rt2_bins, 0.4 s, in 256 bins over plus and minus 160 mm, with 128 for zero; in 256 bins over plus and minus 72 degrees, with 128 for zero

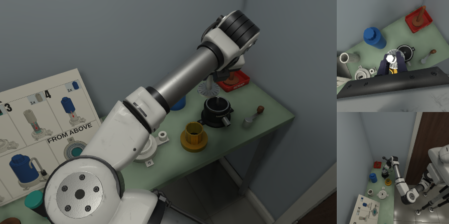R 696 -211 215, 49 -24 -84, -45 -89 0, 20. Camera 349 152 601, 58 -35 -73, -58 -81 -7

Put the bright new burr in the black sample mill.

0 127 96 95 128 128 119 254
